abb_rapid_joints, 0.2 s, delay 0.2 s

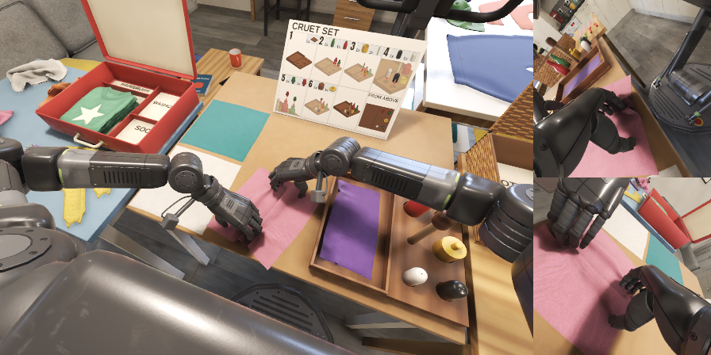R joints 71 14 -97 83 84 -41 -23, 420 91 15, 1 -1 -100, 5 100 -1, 60, tips 15 9 124, 21 84 125, 4 85 126, -12 85 122, -28 87 110. L joints 49 69 -83 125 84 -44 -47, 260 183 16, 1 2 -100, 4 100 2, 63, tips 15 -9 124, 21 -85 125, 4 -89 125, -13 -85 122, -27 -86 109. Torso joints 290. Base. Head 20 54. Camera 78 26 608, 51 20 -83, 34 -94 -1
T_ROB_R: MoveAbsJ [71.5,14.3,-97.2,82.8,84.3,-40.8,-22.7], vmax, fine, tool0;
T_ROB_R: g_MoveTo 60.2;
T_ROB_R: Set_thumb [15.0,9.2,124.2];
T_ROB_R: Set_index [20.7,84.0,125.2];
T_ROB_R: Set_middle [3.9,84.8,125.7];
T_ROB_R: Set_ring [-12.3,84.7,121.9];
T_ROB_R: Set_little [-28.0,87.3,109.5];
T_ROB_L: MoveAbsJ [48.5,68.9,-82.6,124.7,83.8,-43.6,-47.4], vmax, fine, tool0;
T_ROB_L: g_MoveTo 62.7;
T_ROB_L: Set_thumb [15.0,-9.0,124.1];
T_ROB_L: Set_index [20.8,-84.9,125.1];
T_ROB_L: Set_middle [4.0,-88.6,125.4];
T_ROB_L: Set_ring [-12.6,-85.0,121.5];
T_ROB_L: Set_little [-27.1,-85.5,108.8];
Set_torso [290.3];
Set_base [0.0,0.0,0.0];
Set_head [20.1,54.3];

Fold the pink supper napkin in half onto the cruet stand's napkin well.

T_ROB_R: MoveAbsJ [71.4,13.9,-97.5,82.2,84.3,-41.3,-22.7], vmax, fine, tool0;
T_ROB_R: g_MoveTo 62.0;
T_ROB_R: Set_thumb [15.1,9.3,124.2];
T_ROB_R: Set_index [21.6,84.3,125.2];
T_ROB_R: Set_middle [3.9,88.7,125.7];
T_ROB_R: Set_ring [-12.2,84.8,121.9];
T_ROB_L: MoveAbsJ [48.6,69.1,-82.6,124.3,83.8,-44.0,-47.7], vmax, fine, tool0;
T_ROB_L: g_MoveTo 58.0;
T_ROB_L: Set_thumb [14.7,-9.4,123.6];
T_ROB_L: Set_index [20.8,-84.5,125.1];
T_ROB_L: Set_middle [4.1,-78.6,125.2];
T_ROB_L: Set_ring [-12.9,-85.0,121.5];
T_ROB_L: Set_little [-27.1,-86.5,108.9];
Set_base [0.0,0.1,0.0];
Set_head [20.0,54.3];
